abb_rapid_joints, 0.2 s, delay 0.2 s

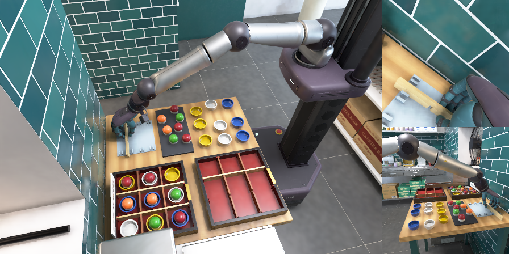R joints -9 82 7 31 -17 31 15, 832 150 23, 0 0 -100, 100 8 0, 10, tips 15 35 123, 21 58 124, 4 61 125, -13 74 122, -27 65 109. Torso joints 680. Base. Camera 659 815 831, -8 -64 -77, -99 13 0
MoveAbsJ [-8.8,81.6,7.1,31.2,-16.9,30.9,14.5], vmax, fine, tool0;
g_MoveTo 9.9;
Set_thumb [15.3,34.6,123.1];
Set_index [21.2,58.3,124.4];
Set_middle [4.1,60.7,124.7];
Set_ring [-12.6,73.6,121.6];
Set_little [-27.4,64.9,109.4];
Set_torso [680.0];
Set_base [0.0,0.0,0.0];

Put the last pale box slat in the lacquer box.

MoveAbsJ [-7.9,81.4,9.1,31.1,-16.6,31.2,10.6], vmax, fine, tool0;
g_MoveTo 5.4;
Set_thumb [15.4,35.1,123.9];
Set_index [21.0,55.9,125.3];
Set_middle [4.1,55.4,124.9];
Set_ring [-12.5,68.3,121.6];
Set_little [-27.3,58.4,109.4];
Set_base [0.1,0.0,0.0];
